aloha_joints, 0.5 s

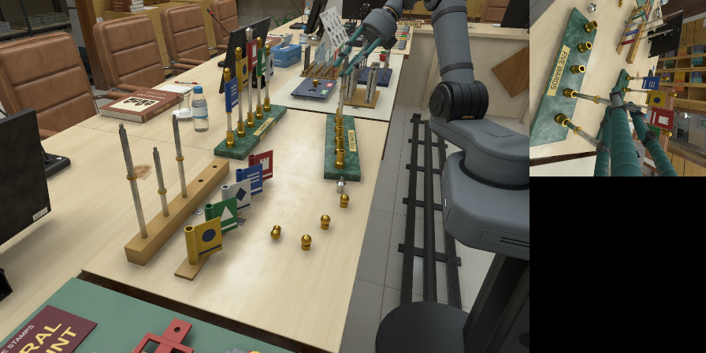R joints 51 13 30 76 2 121 79, 474 -313 233, 46 60 -65, -5 75 65, 38. Torso joints 630. Base. Camera 294 848 535, 30 -80 -52, -93 -36 0
[0.897, 0.223, 0.524, 1.333, 0.032, 2.110, 1.377, 0.30, 0.630, 0.000, 0.000, 0.000]

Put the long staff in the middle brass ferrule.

[1.080, 0.033, 0.573, 0.944, -0.119, 2.456, 1.164, 0.33, 0.630, 0.000, 0.000, 0.000]
